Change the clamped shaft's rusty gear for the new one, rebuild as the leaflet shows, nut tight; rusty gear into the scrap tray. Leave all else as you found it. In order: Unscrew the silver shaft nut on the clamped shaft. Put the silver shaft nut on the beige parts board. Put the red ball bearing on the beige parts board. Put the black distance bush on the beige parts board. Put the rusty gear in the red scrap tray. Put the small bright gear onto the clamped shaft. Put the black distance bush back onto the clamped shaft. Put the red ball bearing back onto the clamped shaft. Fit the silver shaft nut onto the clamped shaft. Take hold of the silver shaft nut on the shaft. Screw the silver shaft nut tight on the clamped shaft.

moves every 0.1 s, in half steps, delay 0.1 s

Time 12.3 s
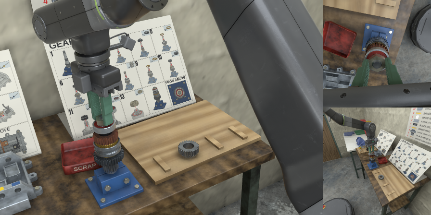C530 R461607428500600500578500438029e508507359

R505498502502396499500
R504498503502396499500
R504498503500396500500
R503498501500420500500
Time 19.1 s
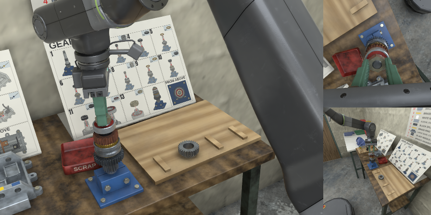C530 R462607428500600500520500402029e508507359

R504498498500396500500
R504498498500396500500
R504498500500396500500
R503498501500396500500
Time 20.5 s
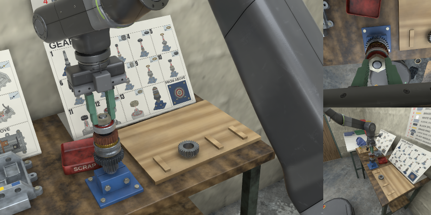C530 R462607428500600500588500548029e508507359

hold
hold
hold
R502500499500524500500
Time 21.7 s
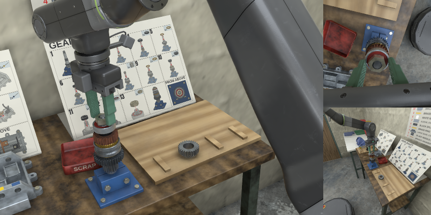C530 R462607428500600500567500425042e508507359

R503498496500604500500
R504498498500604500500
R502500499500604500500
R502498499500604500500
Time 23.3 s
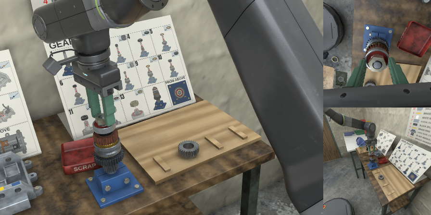C530 R462607428500600500440500580042e508507359

R502498499501604502500
R502498499501580502500
R504498498500536500500
R502500499500508500500
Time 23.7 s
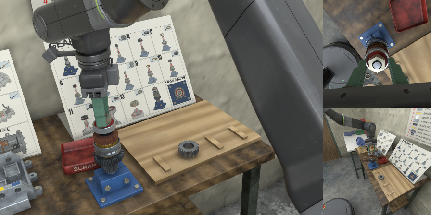C530 R462607428500600500501500600042e508507359

hold
hold
R502498499500500500460
R502498499500500500460
R504498498500500500460
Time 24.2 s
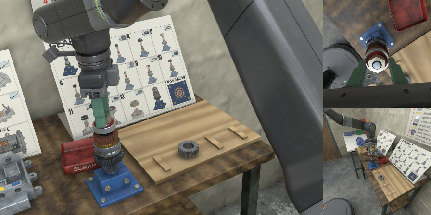C530 R462607428500600500502500600042e508507359

R504498498500500500470
R502498499
hold
R502498499500476500500
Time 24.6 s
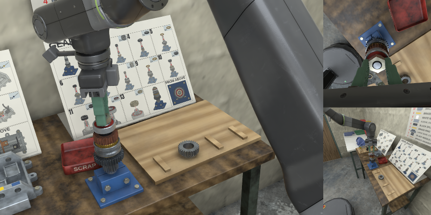C530 R462607428500600500502500600029e508507359

R502498499500432500500
R502498499500404500500
R502498499500398500500
R502498499500396500500
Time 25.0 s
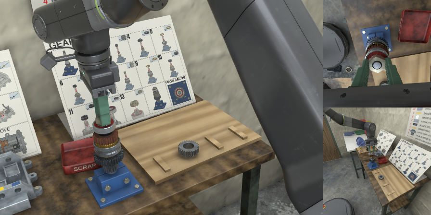C530 R462607428500600500450500587029e508507359

R502498499500396500500
R502498499500396500500
R502498499500396500500
R502498499500396500500
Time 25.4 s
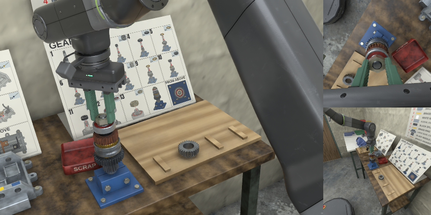C530 R462607428500600500403500524029e508507359

R502498499500396500500
R502498499500396500500
R502498499500396500500
R502498499500396500500
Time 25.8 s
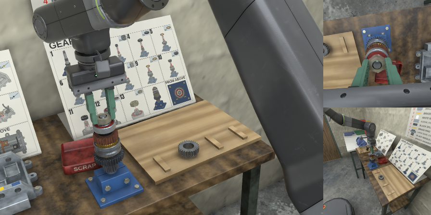C530 R462607428500600500415500447029e508507359

R502498499500396500500
R502498499500396500500
R502498499500396500500
R502498499500396500500
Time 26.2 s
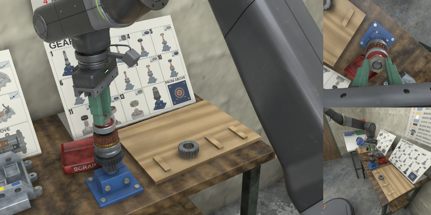C530 R462607428500600500479500402029e508507359

R502498499500396500500
R502498499500396500500
R502498499500396500500
R502498499500396500500
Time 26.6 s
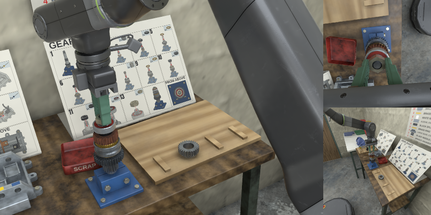C530 R462607428500600500556500417029e508507359

R502498499500396500500
R502498499500396500500
R502498499500394500500
R502498499500394500500
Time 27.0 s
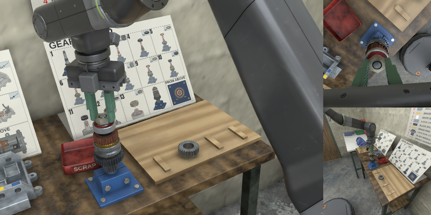C530 R462607428500600500599500483029e508507359

R502498499500396500500
R502498499500420500500
R502498499500464500500
R502498499500492500500
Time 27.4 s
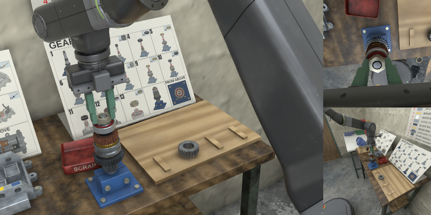C530 R462607428500600500588500547029e508507359

hold
hold
R502498499500500500513
hold
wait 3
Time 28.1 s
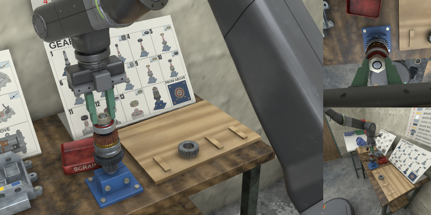C530 R462607428500600500588500548037e508507359

hold
R504498498500524500500
R504498498500566500500
R502498499502594499500
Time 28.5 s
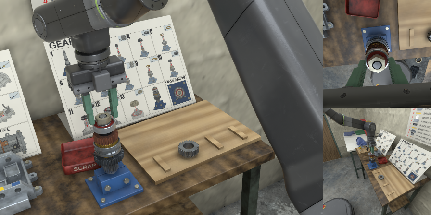C530 R462607428500600500591500541042e508507359

R502498499502604499500
R501500497501604502500
R502498499501604502500
R502498499500604500500
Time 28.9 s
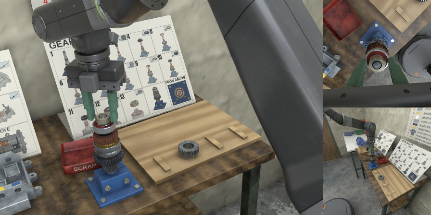C530 R462607428500600500594500467042e508507359

R502498499500604500500
R502498499500604500500
R502498499500604500500
R501500497500604500500
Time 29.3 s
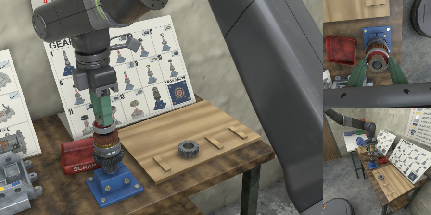C530 R462606428500600500541500409042e508507359

R501500497500604500500
R504498498500604500500
R504498498501604502500
R502498499501604502500
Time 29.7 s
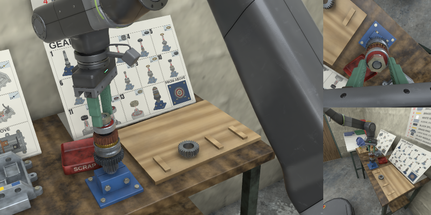C530 R462607428500600500463500407042e508507359

R502498499500604500500
R502498499500604500500
R502498499500604500500
R502498499500604500500
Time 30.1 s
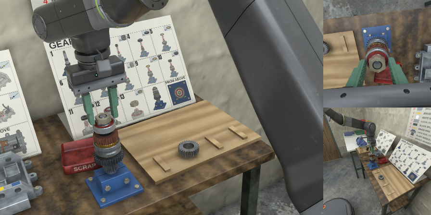C530 R462607428500600500407500462042e508507359

R502500499500604500500
R502498499501604502500
R502498499501604502500
R504498498500604500500
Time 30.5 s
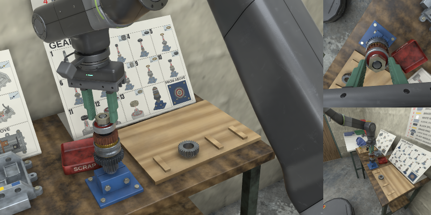C530 R462607428500600500409500541042e508507359

R502498499500604500500
R501498497500604500500
R501498497501604502500
R502498499501580502500
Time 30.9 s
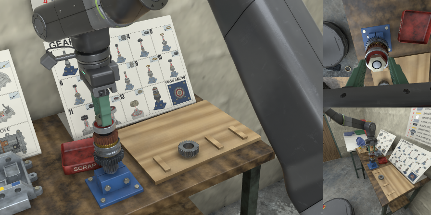C530 R462606428500600500466500594042e508507359

R502498499500536500500
hold
R502500499500500500500
hold
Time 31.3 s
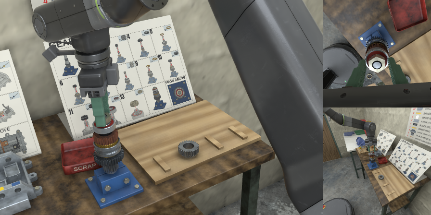C530 R462607428500600500502500600042e508507359

R504498498500500500460
R502498499500500500460
R502498499500500500460
hold
R502498499500500500464
R502498499
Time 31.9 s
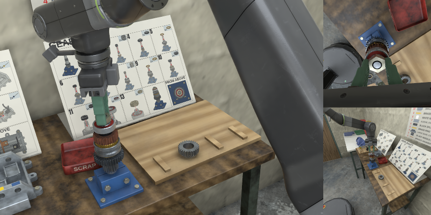C530 R462607428500600500502500600029e508507359

R502498499501476502500
R502498499500432500500
R502498499500404500500
R502498499500398500500
